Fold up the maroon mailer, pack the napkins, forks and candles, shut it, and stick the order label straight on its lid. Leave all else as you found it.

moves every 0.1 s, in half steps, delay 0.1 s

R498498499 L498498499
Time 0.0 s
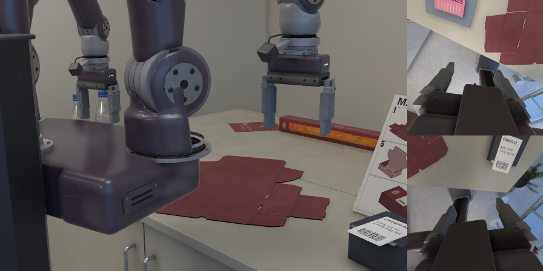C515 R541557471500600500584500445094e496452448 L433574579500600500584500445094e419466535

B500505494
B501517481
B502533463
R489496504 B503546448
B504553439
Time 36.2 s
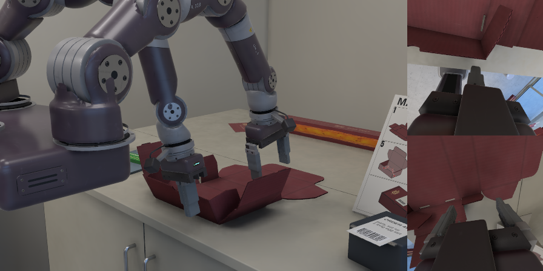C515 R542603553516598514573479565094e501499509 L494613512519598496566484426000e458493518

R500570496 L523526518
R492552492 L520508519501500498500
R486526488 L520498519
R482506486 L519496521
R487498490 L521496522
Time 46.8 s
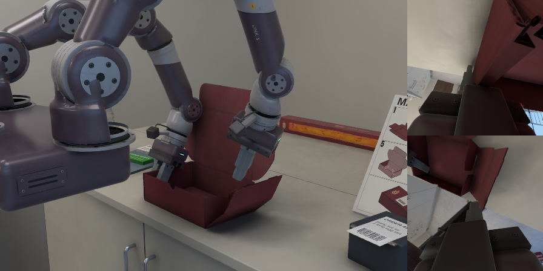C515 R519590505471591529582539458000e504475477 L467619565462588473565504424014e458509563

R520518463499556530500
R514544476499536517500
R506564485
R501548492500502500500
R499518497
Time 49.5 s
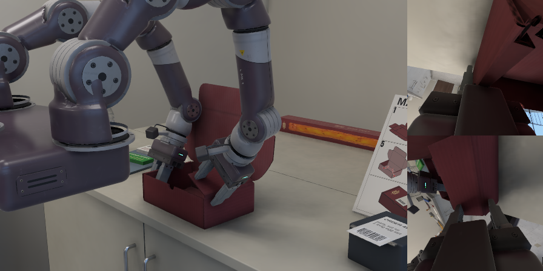C515 R502605523458576549550565442060e510494487 L467620564462589473564504424014e458509563

R497524501482498486500 L492504494
R495518502473498482497
R495514502470498479500
R495514502470498479500
R497516501470498479500
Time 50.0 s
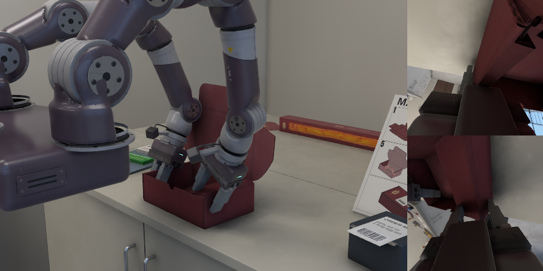C515 R501610524469589532558545432058e503491495 L467619564462588473564504424014e458509563

R497516501470498479500
R496516500470498479500
R496514498468498478497
R498516499468498478500
R500516500471500482500
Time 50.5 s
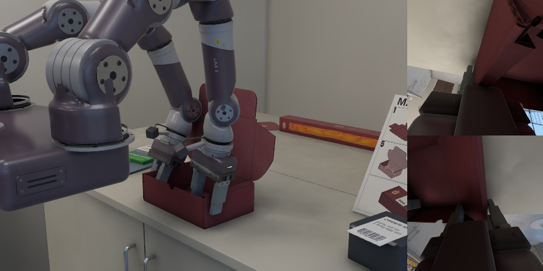C515 R501614524486599505565513425055e496490509 L467619564462588473564504424014e458509563

R503512497476500495500
R506506492480500507490
R506504490481500514493
R507506494481500516492
R506504492481502516492
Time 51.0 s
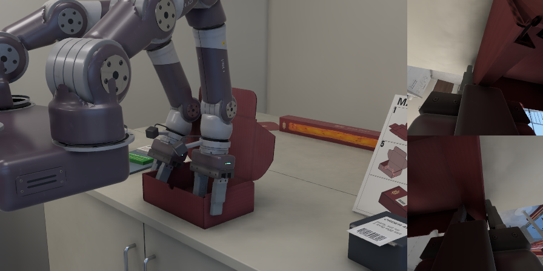C515 R502616523486598487565499424048e496494512 L466619564462588472565504424014e458509563

R508502492482502517490
R506504490482500517492
R506504490482500517489
R507504488481500516500
R508504486483502515485
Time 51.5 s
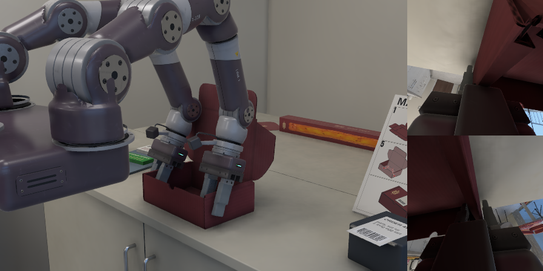C515 R504617521470590470565496424029e501504514 L467619564462588472565504424014e458509563

R506502490488502508500
R504502491492500499490
R501500492495498496490
R500500496496500498491
R500506494496500498491
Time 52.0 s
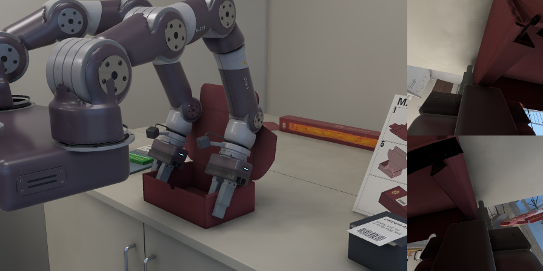C515 R505618520466587464565494424016e502507514 L467619564462588472565504424014e458509563

R501514492496500498492
R501520492496498498492
R499524493496500498493
R497528492
R496528490494500498505
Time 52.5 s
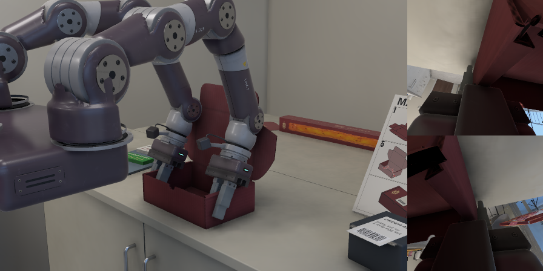C515 R505619519466587465565495424015e503508514 L467619564462588472565504424014e458510563

R496526490494500500500
R494524489
R492520488
hold
hold
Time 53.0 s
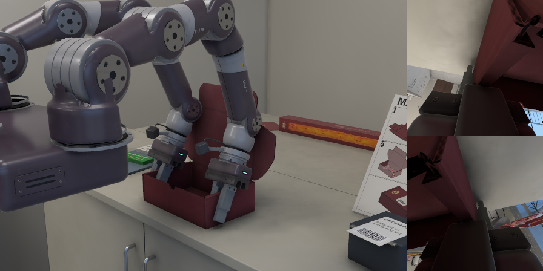C515 R506621520469589466565494424016e502508514 L467619564462588472565504424014e458509563

R492504492492502508500 L494502498495500507500
R493496497494502508521 L499500497494500504522
R493494497
R494496498
L497502497
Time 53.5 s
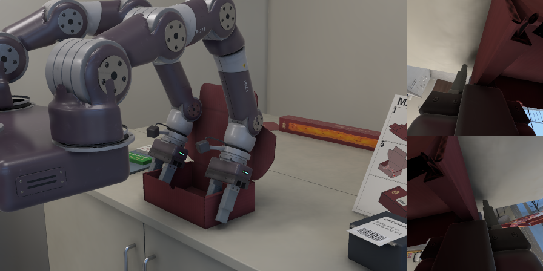C515 R505620520467588466565495424036e502508514 L467619564462588471565503424036e458509563

R498494499499500502500 L499496497497500501500
R502462505515498491500 L507464503506500485500
R507426514533498479500 L514428508516500467500
R501404507539500468500 L507404503526500459500
R497400490536500465494 L494404500529506460540
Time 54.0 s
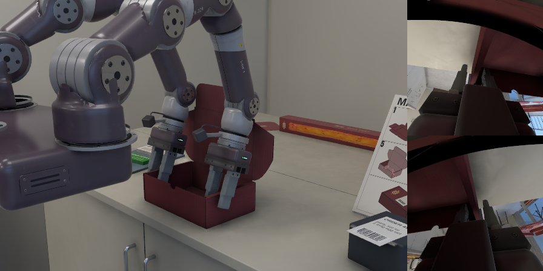C515 R507610522476595479565499424036e500496511 L469609566476595478565499424036e454498561

R510400461529500471500 L477428514519538469540
R529402430523500481500 L462456534506574481540
R543418405515500489500 L459470546500592489514
R549438391511500494500 L458472545501594492500
R552458379 L456470545502594490500
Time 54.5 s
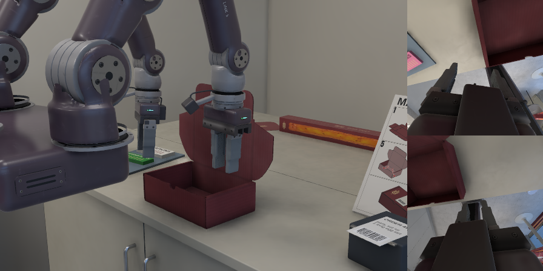C515 R514584503497600503565504424030e491463482 L461593574494600495508496400079e438475558

R551472372502500501500 L453468541502594490500
R552478368 L452468543502596490500
R554480369 L455472540502590490500
R555482371497500501500 L474482526502556494500
R552484379499500502500 L489494511
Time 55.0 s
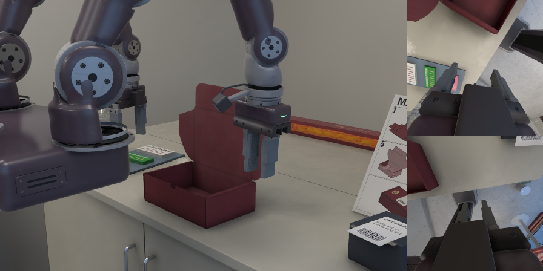C515 R528577469497600506565507425030e495459460 L450586584502600499437500422079e426468560

R533490420 L499500502499504502500
R511498468
L497500501500500500500
hold
B500501500
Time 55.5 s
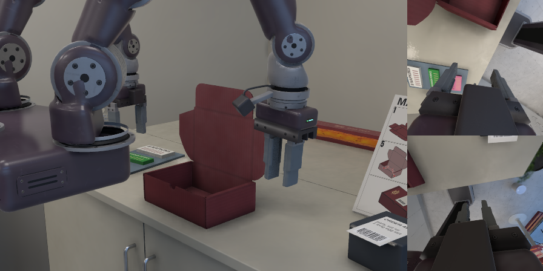C515 R532576459496600506565507424030e497460455 L451586584501600499436500423079e426469560

B503509500
B508522500
B512537501
B515547501
B517551501
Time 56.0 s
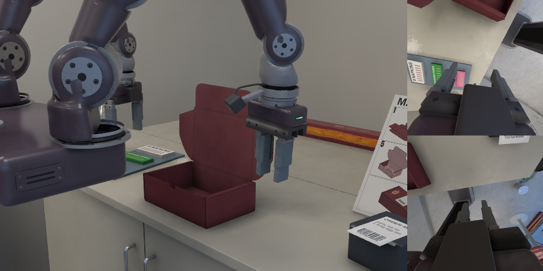C515 R527577472496600506565507425030e491460469 L445586597501600499436500423079e420469574

B517549501
B514540501
B509527500
hold
hold
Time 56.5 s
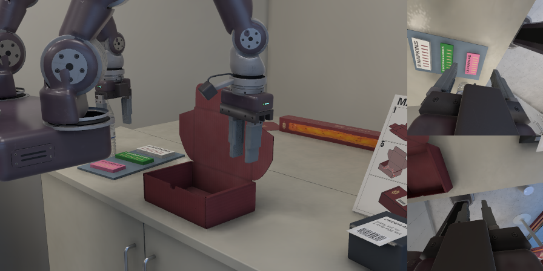C515 R519576491496600505565506425030e484460486 L437587616501600498436499423079e413468590

hold
hold
hold
hold
hold
